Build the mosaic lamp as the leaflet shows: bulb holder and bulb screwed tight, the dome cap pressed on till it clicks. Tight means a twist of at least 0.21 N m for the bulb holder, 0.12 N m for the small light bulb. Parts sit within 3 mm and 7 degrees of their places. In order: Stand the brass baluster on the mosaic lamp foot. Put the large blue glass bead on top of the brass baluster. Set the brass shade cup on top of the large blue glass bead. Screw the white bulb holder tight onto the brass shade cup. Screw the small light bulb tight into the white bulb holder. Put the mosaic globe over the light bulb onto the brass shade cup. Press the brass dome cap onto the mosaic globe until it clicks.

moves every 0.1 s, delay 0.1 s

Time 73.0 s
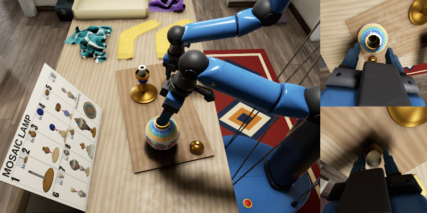C551 R516705453500600500409500541047e592621451 L505664376473596510534500594066e597621348

hold
R500504500500500500497
hold
R500504500500500500497
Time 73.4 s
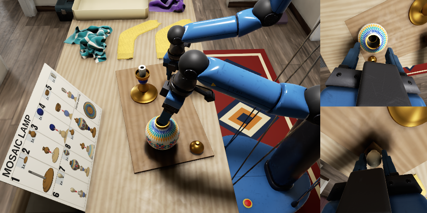C551 R517705453500600500409500541041e592621451 L505664376472596510534500594066e597621348

hold
R500504500500500500497
hold
R500503500500500500497
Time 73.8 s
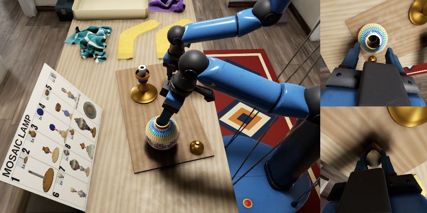C551 R517705453500600500409500541035e592621451 L505664376472596510534500594066e597621348

hold
R500504500500500500497
R501504500500500500497
R500504500500500500497
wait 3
R501491500
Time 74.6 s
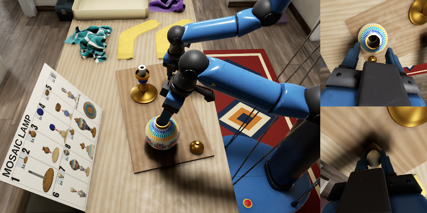C551 R517705454500600500409500541034e592621451 L505664376472596510534500594066e597621348

R500478500500499500500
R499470499500495500500
R498466498500490500500
R496464498500480500500
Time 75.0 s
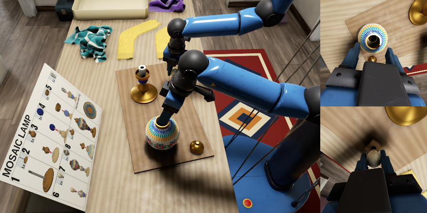C551 R516693453500600500407500536034e595622451 L505664376473596510534500594066e597621348

R493464498500471500500
R492464497500468500500
R492465497500467499500
R491466497500467499500
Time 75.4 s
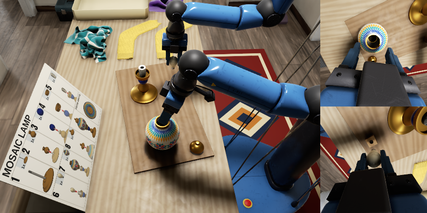C551 R514677452499600500400499500034e594622451 L505664376472596510534500594066e597621348

R490467496500468500500
R486473495500468500500
R481480493500467500500
R474489490500467500500
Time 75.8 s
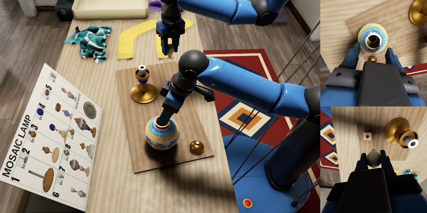C551 R509661451500600500413500451034e587620451 L505664376472596510534500594066e597621348

R468496488500468500500
R465501487500468500500
R464504486500468500500
R467510487500470500500
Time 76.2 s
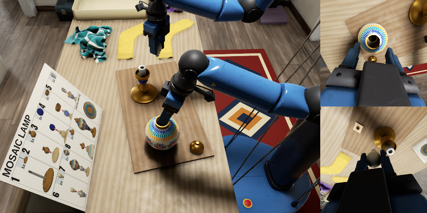C551 R494657444500600500453500412034e570614448 L505664376472596510534500594066e597621348

R473514489500474501500
R483517493500482501500
R492518497500491501500
R498513500
